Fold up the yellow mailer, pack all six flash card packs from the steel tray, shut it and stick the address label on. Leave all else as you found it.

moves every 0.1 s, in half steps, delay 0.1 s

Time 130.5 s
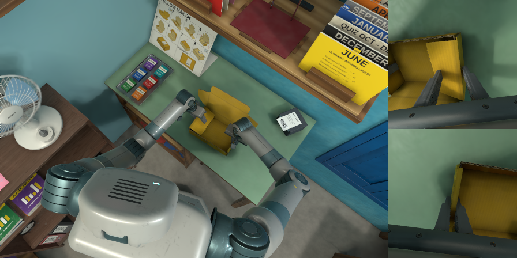C570 R555840355500600500418500557009e592747282 L509829386527596502419521555050e432767323

L501512497518500524500
L499512498514500519500
L499514498510500515497
L496514500506500510500
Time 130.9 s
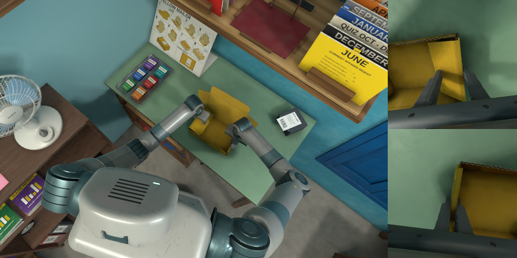C570 R555840355500600500418500557009e592747282 L509831386514598512418505556051e435767322

L497516499503500505496
L497514499
L497516499500500500497
L497516499
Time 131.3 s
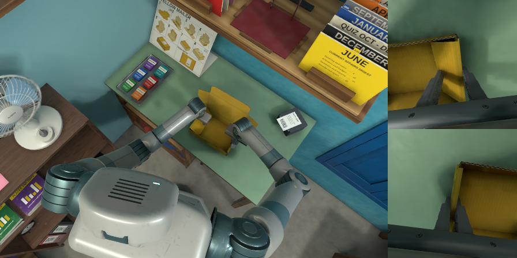C570 R555840355500600500418500557009e592747282 L509833386509599514417500556046e437767322

L497516499
L497516499499500498497
L497514499
L497516499500500500496
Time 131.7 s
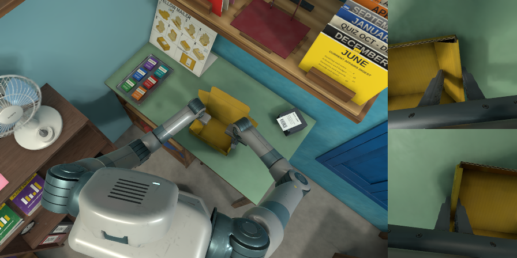C570 R555840355500600500418500557009e592747282 L508835386509599514417500556041e437767321

L497514502
L496512500499500498490
L493506504
L494504502499500498492
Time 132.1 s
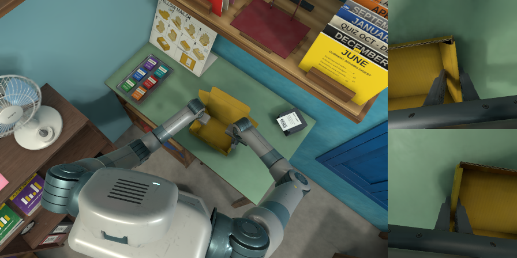C570 R555840354500600500418500557009e592747282 L507838387509599514417499556029e437767322

L490500504
L489500505501500502490
L487498506501500502490
L485498507502500503490
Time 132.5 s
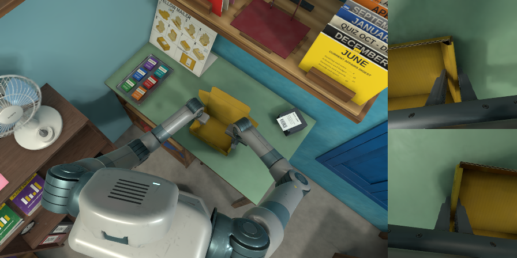C570 R555840354500600500418500557009e592747282 L507838387511599513417502556023e436767322

L485498507495500508490
L487498506490502514490
L492498505481502519491
L494498502478500521492
